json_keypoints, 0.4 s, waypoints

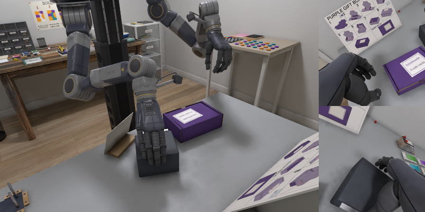R 616 -210 66, 0 0 -100, 90 -45 0, 96, tips 15 -27 114, 21 119 116, 4 120 117, -13 119 114, -28 116 94. L 515 138 198, -1 -23 -97, -99 15 -2, 30, tips 15 -25 125, 21 -70 125, 4 -70 126, -13 -70 122, -28 -71 109. Base. Camera 1013 -469 473, -71 50 -50, 59 80 -5
{"right": {"points": [616.2, -209.5, 186.5, 564.3, -183.8, 66.4, 668.2, -235.5, 66.5], "thumb": [15.1, -27.2, 114.1], "index": [21.1, 119.1, 115.7], "middle": [4.1, 119.8, 117.2], "ring": [-12.5, 118.6, 114.5], "little": [-28.4, 115.5, 93.7]}, "left": {"points": [517.1, 165.1, 314.9, 490.8, 141.4, 197.6, 540.1, 134.0, 198.6], "thumb": [15.0, -24.6, 124.5], "index": [21.2, -69.5, 125.3], "middle": [3.8, -69.6, 125.7], "ring": [-12.5, -69.7, 121.8], "little": [-27.8, -71.4, 109.4]}, "base": [0.0, 0.0, 0.000]}

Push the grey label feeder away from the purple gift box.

{"right": {"points": [615.9, -209.5, 184.2, 564.2, -183.7, 64.1, 668.0, -235.4, 64.3], "thumb": [15.3, -32.3, 110.4], "index": [21.1, 108.9, 123.5], "middle": [4.1, 107.6, 125.0], "ring": [-12.5, 106.0, 121.9], "little": [-28.1, 105.1, 102.0]}, "left": {"points": [517.2, 165.0, 314.7, 490.6, 141.3, 197.3, 540.3, 133.9, 198.4], "thumb": [14.9, -24.5, 124.8], "index": [21.2, -69.1, 125.5], "middle": [3.9, -69.4, 125.6], "ring": [-12.6, -70.3, 121.9], "little": [-27.9, -71.5, 109.4]}}
